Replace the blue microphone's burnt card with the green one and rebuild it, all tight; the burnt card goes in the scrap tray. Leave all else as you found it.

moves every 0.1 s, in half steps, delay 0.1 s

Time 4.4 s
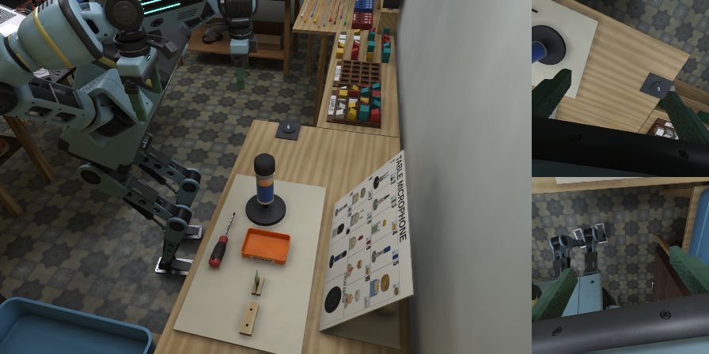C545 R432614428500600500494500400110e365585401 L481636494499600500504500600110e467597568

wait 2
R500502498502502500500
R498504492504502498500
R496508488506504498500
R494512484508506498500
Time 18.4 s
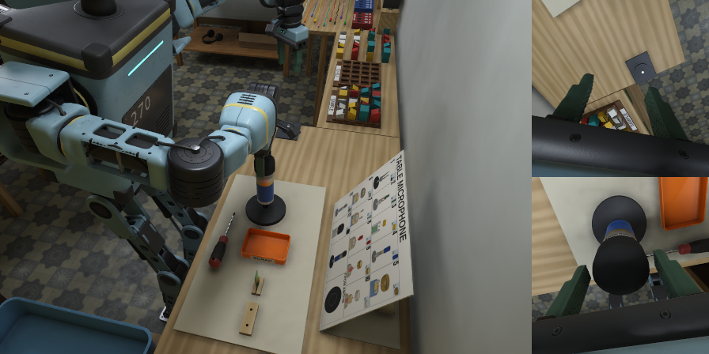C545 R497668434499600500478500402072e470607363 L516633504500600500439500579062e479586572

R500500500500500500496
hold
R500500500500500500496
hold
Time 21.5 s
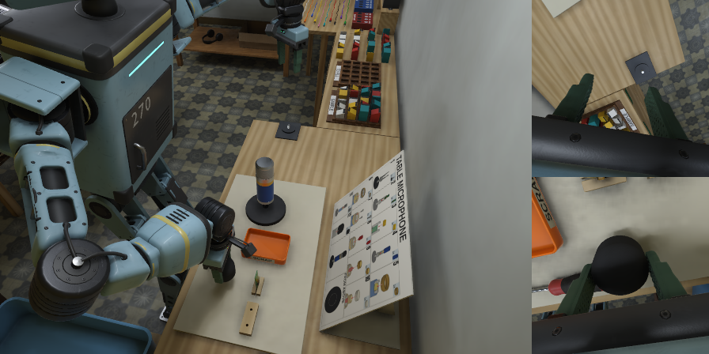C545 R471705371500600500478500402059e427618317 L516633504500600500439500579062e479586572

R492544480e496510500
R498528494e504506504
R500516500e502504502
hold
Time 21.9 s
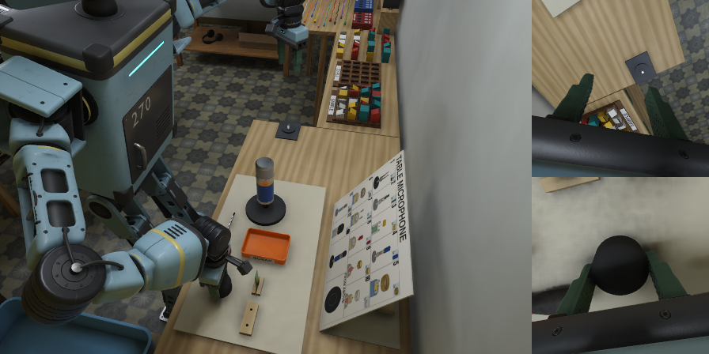C545 R469714366500600499479499402059e424621317 L516633504500600500439500579062e479586572

hold
hold
R500500498500500500514
hold
hold
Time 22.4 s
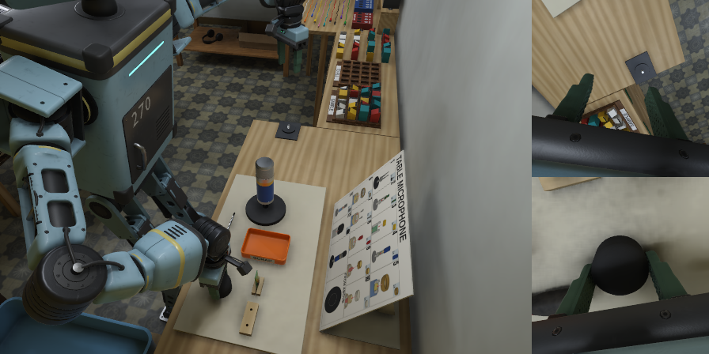C545 R469714367500600500479500402062e424621317 L516633504500600500439500579062e479586572

hold
R500496502
R500476502
R502452502500502500503
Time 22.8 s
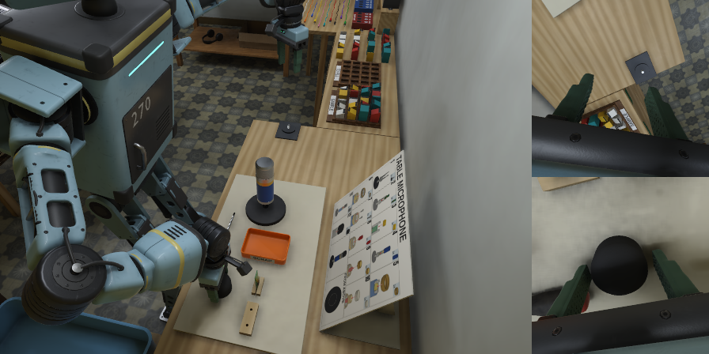C545 R469714367500600500479500402073e424621317 L516633504500600500439500579062e479586572

R504436508500512500500
R510430514500526500500
R516436530500558500500
R522448544500588498500e530494512
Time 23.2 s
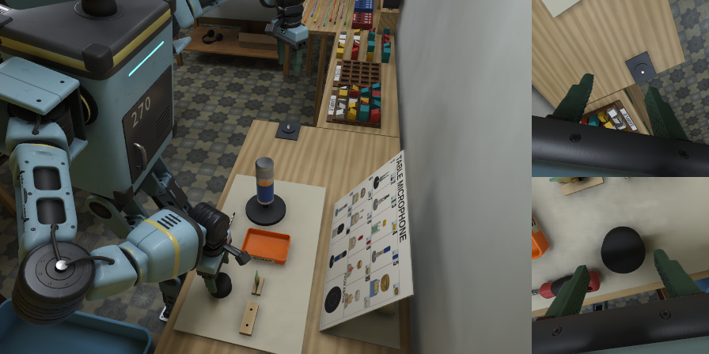C545 R470699369500600500464500407076e424616315 L516633504500600500439500579062e479586572

R524454550500602498500e538498518
R526454550500604498500e540502520
R526456552500604498500e542504522
R526458552500604498500e544504526
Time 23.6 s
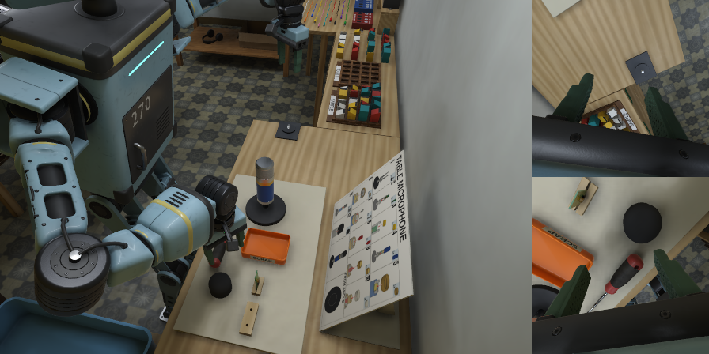C545 R475689380500600500409500458076e433616320 L516633504500600500439500579062e479587572

R526456552500604498500e542502528
R524456550500604498500e544502530
R524456552500606498500e544500532
R526456552500606500500e544500536
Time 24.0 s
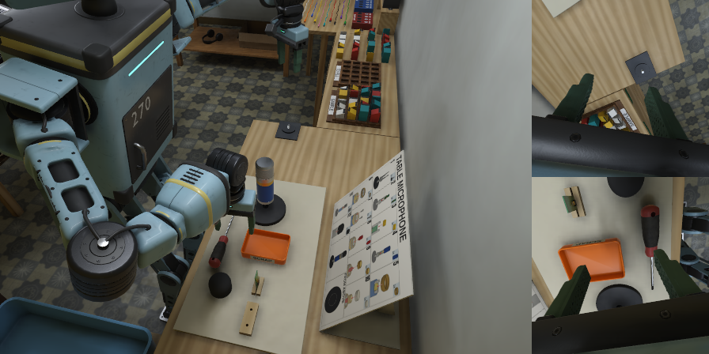C545 R480679391501600499406501535076e443616326 L516633504500600500439500579062e479587572

R528454550500604498500e544496538
R524458552500604498500e544498538
R524456552500604498500e544496542
R526456552500604498500e542492544
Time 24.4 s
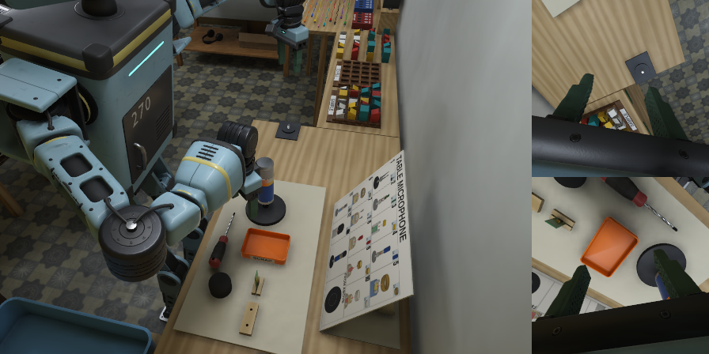C545 R485670401500600500451500587076e450616333 L516633504500600500439500579062e479587572

R526464550500602498500
R524474550500600498500
R524482550500602498500
R524490550500604498500
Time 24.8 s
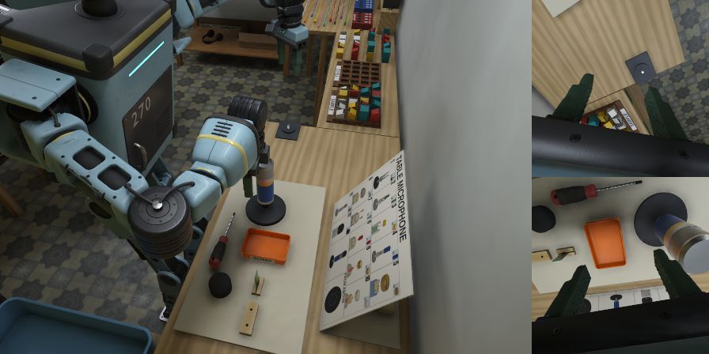C545 R491662412500600500526500597076e459615343 L516633504500600500439500579062e479586572

R524496550500604498500
R524500550500602498500
R522500544500590498500
R518500536500574498500
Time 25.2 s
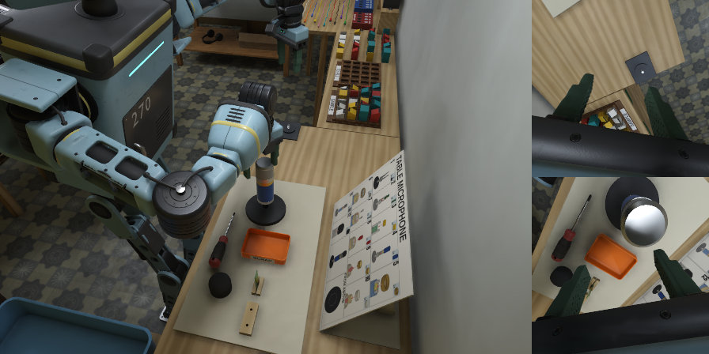C545 R496661423500600500587500550076e465617354 L516633504500600500439500579062e479586572

R510500520500544500500e510498520
R502500506500514500500
hold
hold
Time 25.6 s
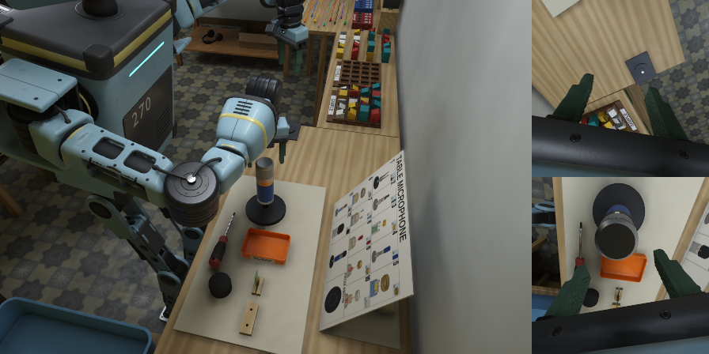C545 R498661428500600500599500516076e467617359 L516633504500600500439500579062e479587572

R498518514
R496536528
R496548526
R498550516
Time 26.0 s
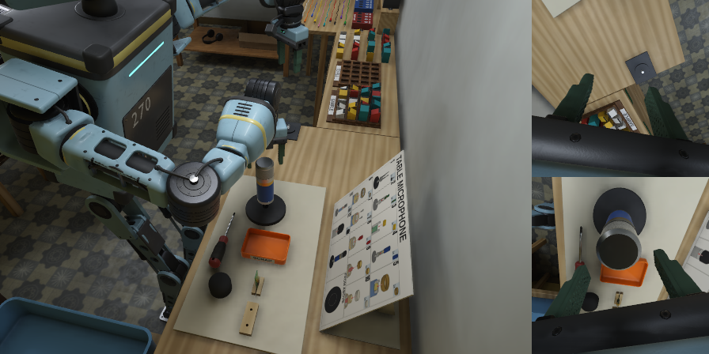C545 R498665431500600500599500517076e468620361 L516633504500600500439500579062e479587572

R498540508
R500524502
R500510502
hold
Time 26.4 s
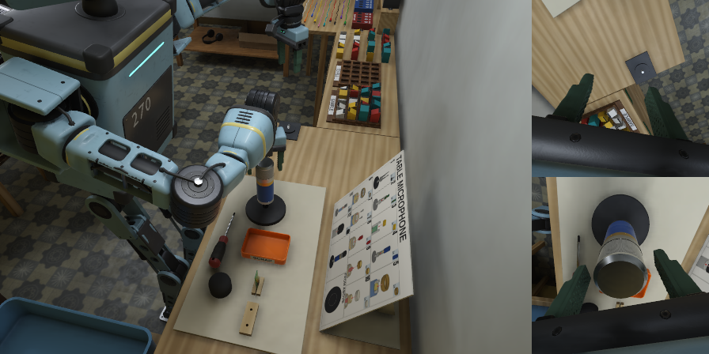C545 R498673434500600500599500517076e467624363 L516633504500600500439500579062e479587572

R500500500
R500500500500500500494
hold
R500500500500500500494
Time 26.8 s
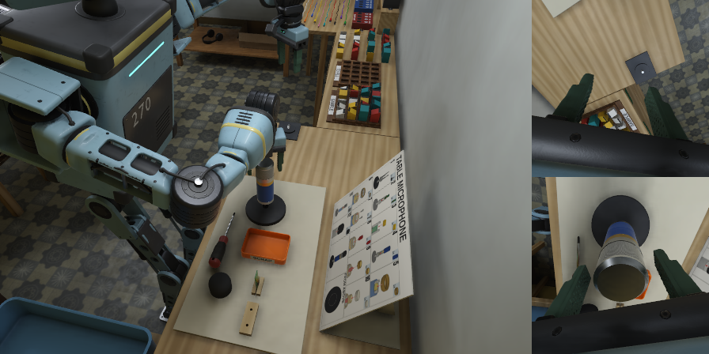C545 R498673434500600500599500517071e467624363 L516633504500600500439500579062e479587572

hold
R500500500500500500494
hold
R500500500500500500494
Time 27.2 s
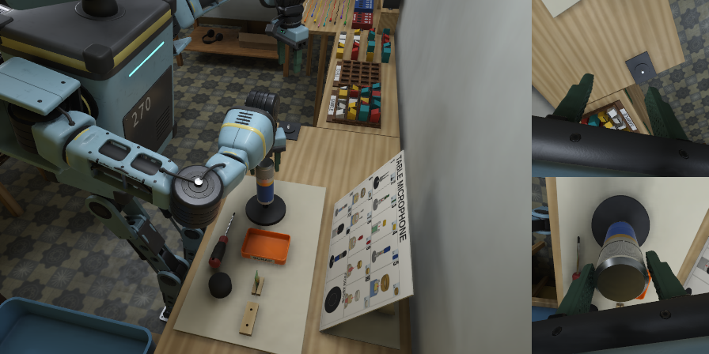C545 R498673434500600500599500517059e467624364 L516633504500600500439500579062e479587572

hold
R500500500500500500494
hold
hold
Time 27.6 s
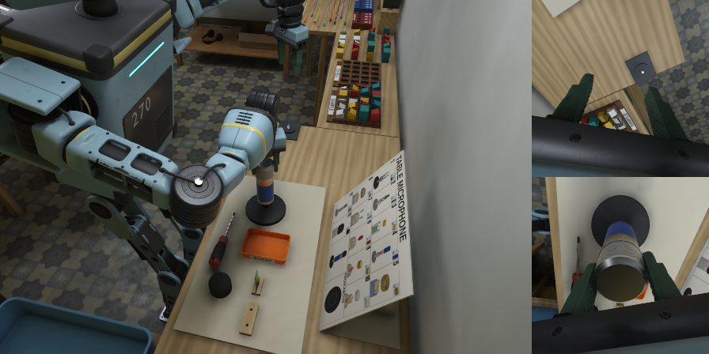C545 R498673434500600500599500517052e467624364 L516633504500600500439500579062e479587572

hold
R500500500500498500494
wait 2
R500502498500492500500
R500504498500482500500
R500506498500462500500
R500506498500440502500
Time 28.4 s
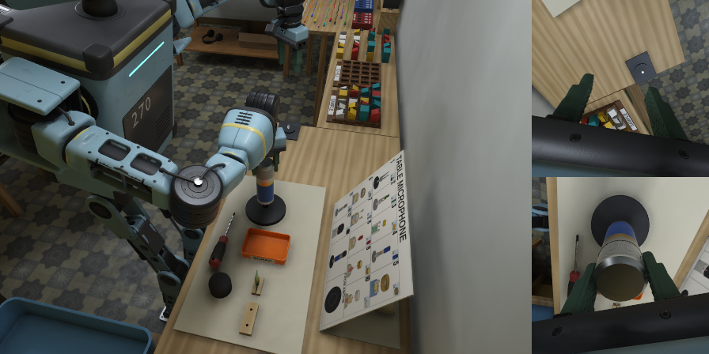C545 R498674434501600500597499526052e467623363 L516633504500600500439500579062e479586572

R500504498500414502500
R500504498500394502500 L500500500
R500504498500386504500
R498504498498386504500
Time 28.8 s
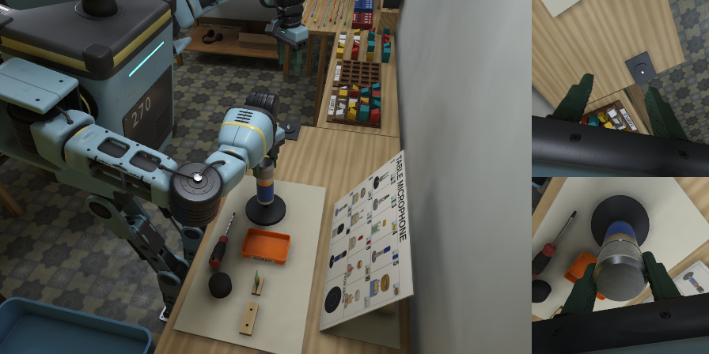C545 R498673434501600501567499574052e468621362 L516633504500600500439500579062e479587572

R500504498498386502500
R500504496498386502500
R500504496498386502500
R500502496496386502500
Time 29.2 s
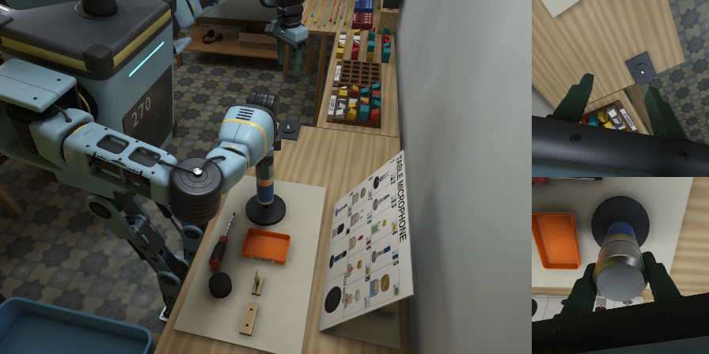C545 R498673434501600501487499599052e468618362 L516633504500600500439500579062e479587572

R500502496496386502500
R500502496498386502500
R500502496498386500500
R500502496498386500500
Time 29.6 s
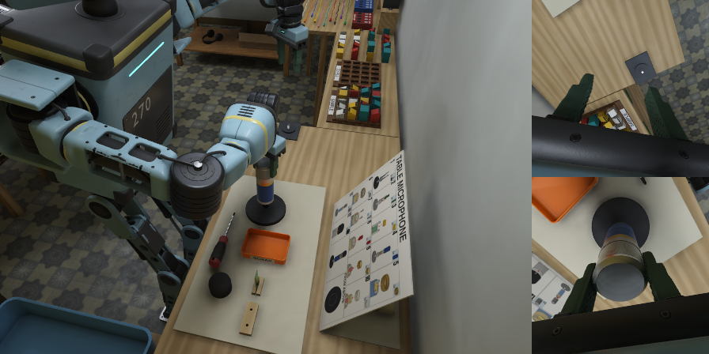C545 R498673434500600501416499555052e469614362 L516633504500600500439500579062e479587572

R500502496498386502500
R500500496498384502500
R500500496500386502500
R500500496500386502500
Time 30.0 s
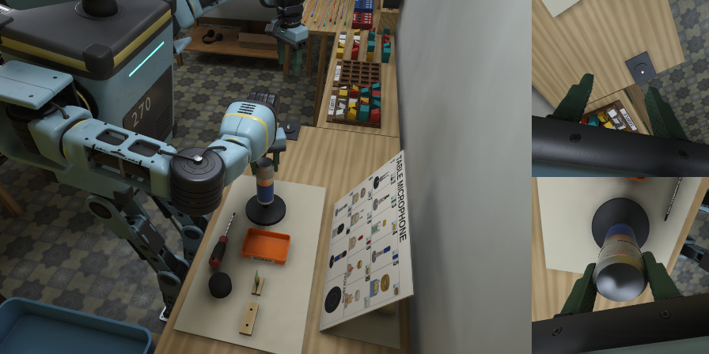C545 R498673434500600500404500471052e470612362 L516633504500600500439500579062e479587572

R500500496498386502500
R502500496498386502500
R502500496498386502500
R502500496498386502500
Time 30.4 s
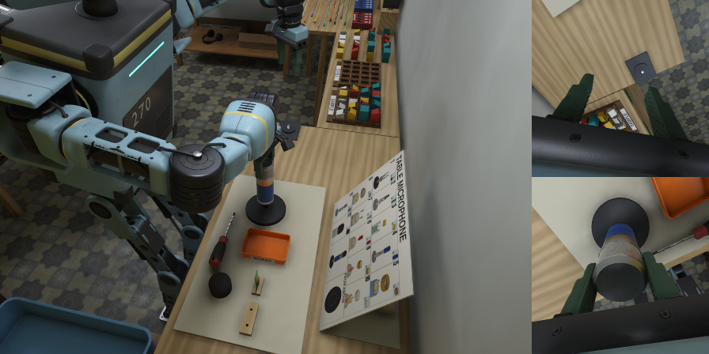C545 R498673434501600501470501405052e470609362 L516633504500600500439500579062e479587572

R502500496498386502500
R502498496496386502500
R502498496496386502500
R502498496498394500510
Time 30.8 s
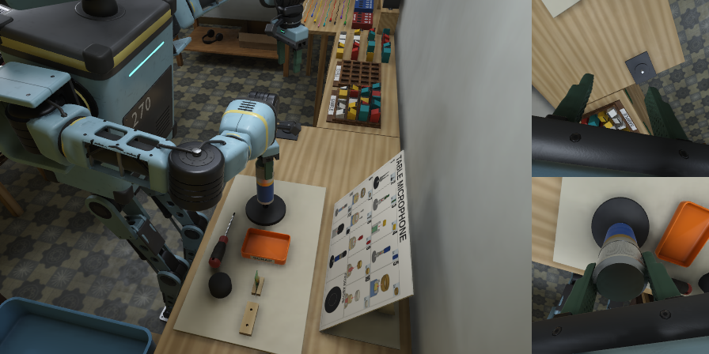C545 R498673434500600501543501410052e470608362 L516633504500600500439500579062e479587572

R502498496498434500508
R502498496498476500500
hold
hold
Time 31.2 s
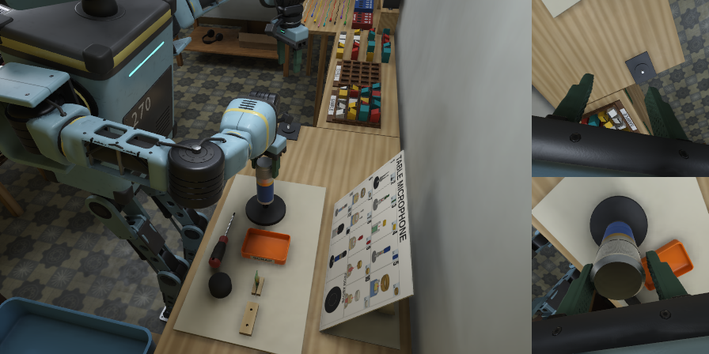C545 R498673433500600501582500443060e470607362 L516633504500600500439500579062e479586572

hold
R500500500500550500500
R500500500500598498500
R500502500500616498500
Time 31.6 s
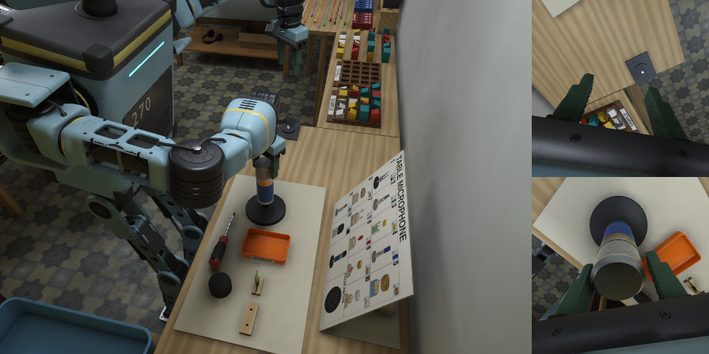C545 R498673433500600500564500424060e470607362 L516633504500600500439500579062e479587572

R500500500500618498500e500502502
R500500500500618500500
R500500500500616500500
R500502500500616498500
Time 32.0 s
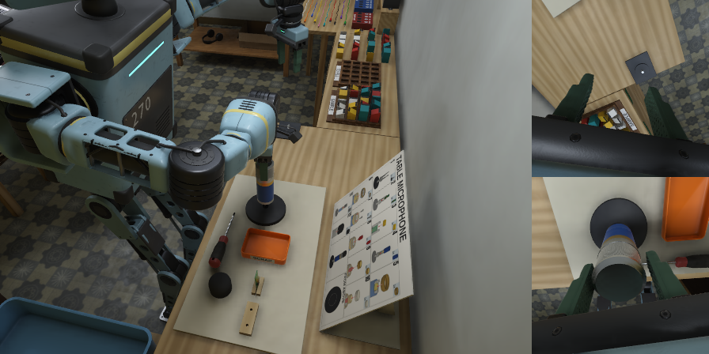C545 R498673433500600500481500402060e470608362 L516633504500600500439500579062e479586572

R500500500500616498500
R498500500500618498500
R500500500500618498500
R500500500500616498500
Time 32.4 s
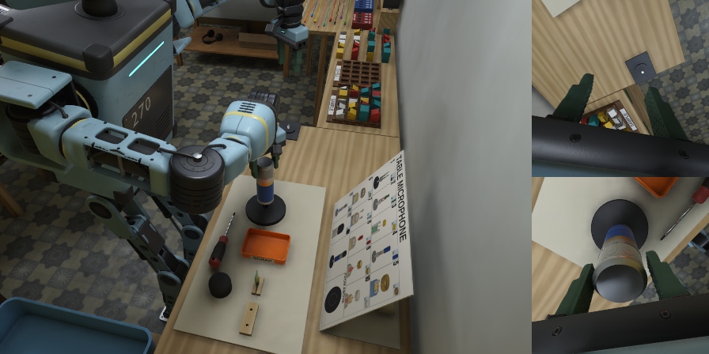C545 R498673433500600500412500453060e470611362 L516633504500600500439500579062e479586572

R500500500500616498500
R500500500500618498500e498506500
R500500500500618498500
R500500500500616498500
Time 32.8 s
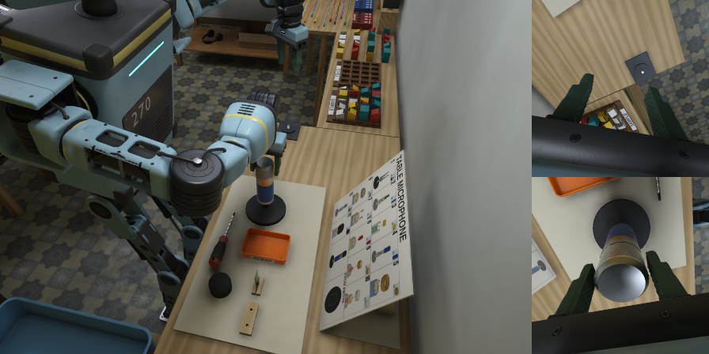C545 R498673433500600500408500539060e469613362 L516633504500600500439500579062e479586572

R500502500500616498500
R500500500500618498500
R500500502500618498500
R500500502500616498500
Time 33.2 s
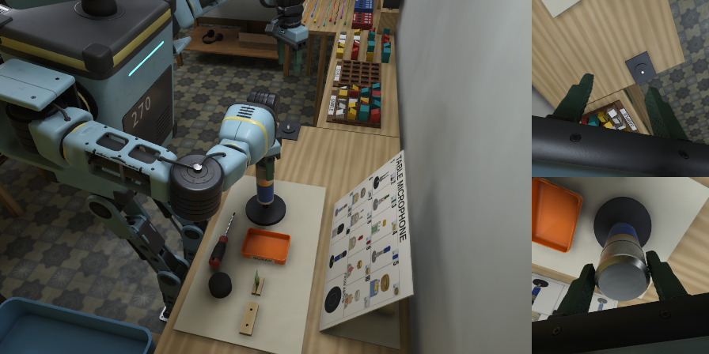C545 R498673433500600500473500596060e469616362 L516633504500600500439500579062e479586572

R498500500500616498500e498510500
R498500500500618498500
R500500500500608500494
R500502500500566500500
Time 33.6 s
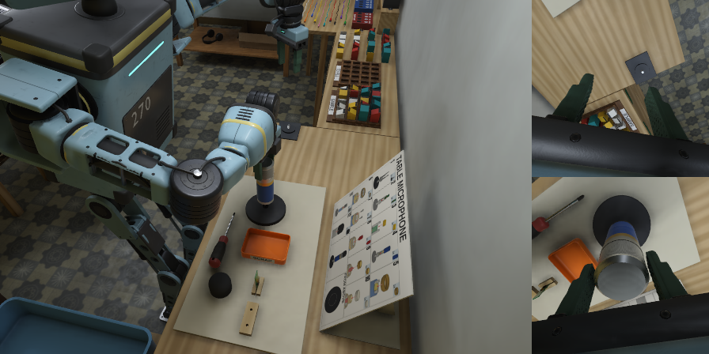C545 R498673433500600500557500582059e468619362 L516633504500600500439500579062e479586572

R500500500500524500494
hold
R498500500500490500500
R500500498500450500500
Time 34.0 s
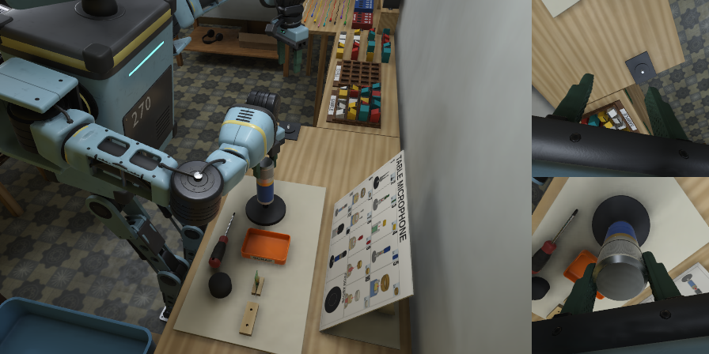C545 R498673434500600500570500571052e468620363 L516633504500600500439500579062e479586572

R500500498500406502494
R500500498500386502500
R498500498500382502500
R498500498498382502500
